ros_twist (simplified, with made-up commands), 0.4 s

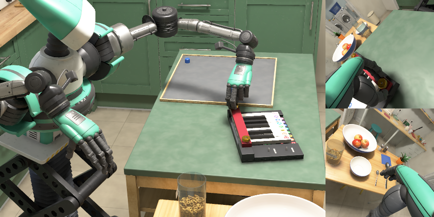R 403 -332 218, 1 0 -100, 100 1 1, 96, tips 15 -12 123, 21 106 124, 4 106 125, -13 107 122, -28 104 102. L 516 363 66, 0 0 -100, -5 100 0, 30, tips 15 -25 124, 23 -69 125, 6 -69 125, -10 -41 65, -22 -40 59. Base. Camera 1086 -1215 915, -42 78 -46, 89 45 -4

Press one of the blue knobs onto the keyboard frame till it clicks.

right_twist: {linear: {x: 0.000, y: 0.000, z: 0.000}, angular: {x: 0.00, y: 0.00, z: 0.00}}
right_gripper: {position: 0.096}
right_thumb: {thumb_x: 0.000, thumb_y: 0.000, thumb_z: 0.000}
right_index: {index_x: 0.000, index_y: 0.000, index_z: 0.000}
right_middle: {middle_x: 0.000, middle_y: 0.000, middle_z: 0.000}
right_ring: {ring_x: 0.000, ring_y: 0.000, ring_z: 0.000}
right_little: {little_x: 0.000, little_y: 0.000, little_z: 0.000}
left_twist: {linear: {x: -0.085, y: 0.091, z: 0.051}, angular: {x: 0.00, y: 0.00, z: 0.50}}
left_gripper: {position: 0.028}
left_thumb: {thumb_x: -0.001, thumb_y: -0.005, thumb_z: 0.001}
left_index: {index_x: -0.001, index_y: 0.005, index_z: -0.001}
left_middle: {middle_x: 0.000, middle_y: 0.000, middle_z: 0.000}
left_ring: {ring_x: 0.000, ring_y: 0.003, ring_z: 0.002}
left_little: {little_x: 0.000, little_y: 0.000, little_z: 0.000}
cmd_vel: {linear: {x: 0.000, y: 0.000}, angular: {z: 0.000}}
